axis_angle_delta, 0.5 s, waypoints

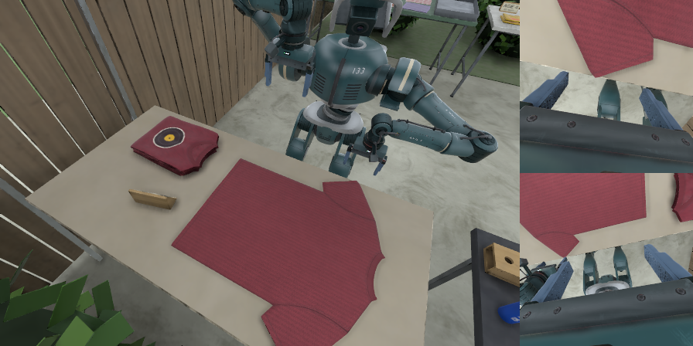R 404 -100 1267, 0 0 -100, 0 -100 0, 110. L 279 201 944, -1 0 -100, 0 -100 0, 110. Base. Camera 1038 135 1661, -57 -29 -77, -47 88 2

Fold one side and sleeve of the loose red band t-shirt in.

right position: -0.7 -4.8 -5.1; gripper: 9.8
left position: -0.1 0.0 -1.4; rotation: -0.27 0.76 0.59 0.1; gripper: 9.9
base: 0.0 0.0 0.0
